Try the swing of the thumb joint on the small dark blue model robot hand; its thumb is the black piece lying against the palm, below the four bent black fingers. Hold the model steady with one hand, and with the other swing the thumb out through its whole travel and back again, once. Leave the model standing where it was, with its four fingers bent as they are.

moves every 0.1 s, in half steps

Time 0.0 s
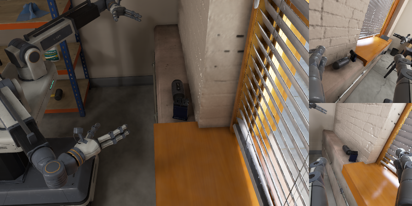C541 R451683429556507582578464449126t500425646i512574647m488574647e401680398 L454675629556507417421476444126t500575645i512426647m488426647e404673660

R498498500t500501500i500499500m500499500 L498498500t500499500i500501500m500501500
R507502511498500500500t500509500i500491500m500491500 L507504488503500497500t500491500i500509500m500509500
R519510528495500503500t500512500i500488500m500488500 L519516468509500494500t500488500i500512500m500512500
R535520549491500506500t500511499i500489499m500489499 L536530446515502488500t500489500i500511500m500511500
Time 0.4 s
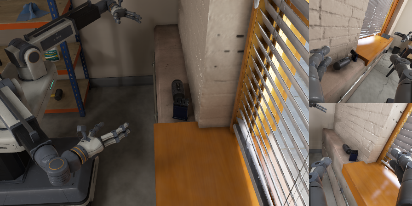C541 R454684433556510582579464450111t500435646i512563647m488563647e402680400 L457678625556509418420481443112t500565646i512436647m488436647e405674658

R543528565487500507500t500508499i500490499m500490499 L546538429521502484500t500492500i500510500m500510500
R550532574485502508500t500506500i500496500m500496500 L552544419524502481500t500493500i500504500m500504500
R552532576485502508500t500506500i500495500m500495500 L551544417524502481500i500504500m500504500
R552532574486502510500t500498501 L554546418526502481500t500501500i500503500m500503500
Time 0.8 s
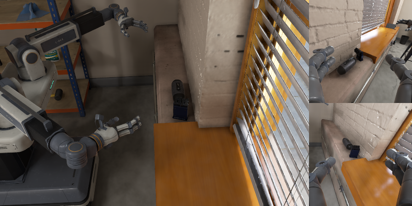C541 R465692448556521580581464453096t500443646i512556647m488556647e410680413 L468687608556515418417501444097t500557646i512443647m488443647e413679644

R552532574486502510500t500502502i500492501m500492501 L554546420526502481500t500502500i500502500m500502500
R552534574485502508500t500502500i500498500m500498500 L552546421526502481500t500499500i500503500m500503500
R552534574484500508500t500504499 L552548421528502481500t500489501i500508501m500508501
R549534572484500510500t500505499i500497500m500497500 L552548419530502478500t500497500i500502500m500502500
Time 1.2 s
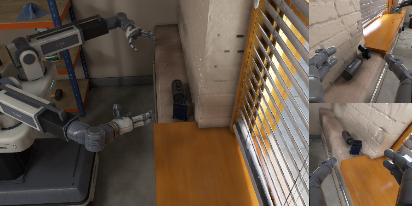C541 R476699463554533577583464457090t500445646i512552647m488552647e420681427 L479698592557522421418523448088t500553647i512448647m488448647e422684629

R550534574484502510500t500510500i500492500m500492500 L552548419530502478500t500501499i500497499m500497499
R552536574484502510500t500500499i500501500m500501500 L550550421530502478500
R552536574484502510500t500497500i500504500m500504500 L549548424530502478500i500497500m500497500
R551536572484502510500 L548548428530502478500i500499500m500499500
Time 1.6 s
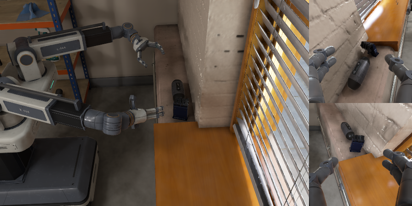C541 R487708478552545573585466460088t500447646i512552647m488552647e430681441 L490709576560529425423546457095t500557645i512444647m488444647e429689613

R549536572482502509500 L544546431529502476500
R551538572482500511500 L543548435531504476500
R551540570482500511500 L540546438531504478500
R551542570480502511500 L537544443530502478500
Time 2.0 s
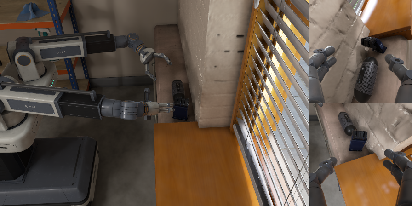C541 R498717492548558566588468464090t500445646i512553647m488553647e442682456 L499719562563535430431567471095t500556645i512444647m488444647e436695600

R551542570480502511500 L534544448530502478500
R550544568478502512500 L532542455530502478500
R550546566479502514500 L528540458530502478500
R549550564477502514500 L526540463529502476500
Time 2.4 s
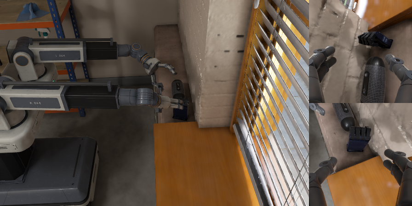C541 R508727506542572556590472467090t500445646i512553647m488553647e456684472 L506729553568538437443581487095t500557645i512444647m488444647e440701589

R549552562475502515500 L521538470531502476500
R542548551475502515500 L517532479528502481500
R530540536478502512500 L511522485521502484500
R517524518487500507500 L504514493512500491500
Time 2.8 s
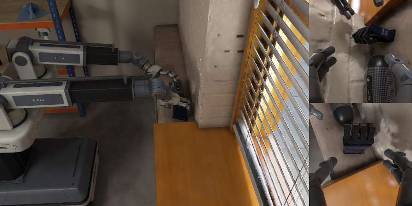C541 R516738515535583542592476471090t500445646i512553647m488553647e469686487 L510735549572539442454589503095t500557645i512444647m488444647e441706582

R506508507495500503500 L500506498505500495500
hold
L500496500
hold
hold
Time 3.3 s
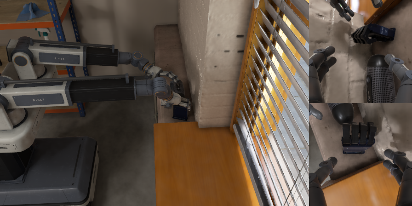C541 R517738516535584542593476471090t500445646i512553647m488553647e470687489 L510736549572539443455589504095t500557645i512444647m488444647e441707581

hold
R498494499 L498494499
hold
L498494499
R498496500 L498496500
hold
R499500502
